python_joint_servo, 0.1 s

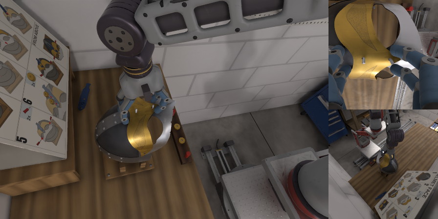R joints 32 32 89 -5 70 146, 724 -312 263, -20 2 -98, -98 -8 20, 72, tips 19 -70 147, 18 19 144, -18 19 145, -18 -66 147. Torso joints 452. Base. Camera 821 -40 702, -26 -49 -83, -95 26 15
arm.servo_j([0.554, 0.563, 1.548, -0.095, 1.215, 2.551])
arm.gripper.move(0.072)
arm.move_thumb(0.019, -0.070, 0.147)
arm.move_index(0.018, 0.019, 0.144)
arm.move_middle(-0.018, 0.019, 0.145)
arm.move_ring(-0.018, -0.066, 0.147)
torso.move(0.452)
base.move(0.000, 0.000, 0.000)

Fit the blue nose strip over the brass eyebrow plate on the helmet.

arm.servo_j([0.554, 0.565, 1.549, -0.095, 1.213, 2.551])
arm.gripper.move(0.084)
arm.move_thumb(0.019, -0.076, 0.146)
arm.move_index(0.018, 0.025, 0.146)
arm.move_middle(-0.018, 0.025, 0.146)
arm.move_ring(-0.018, -0.069, 0.147)
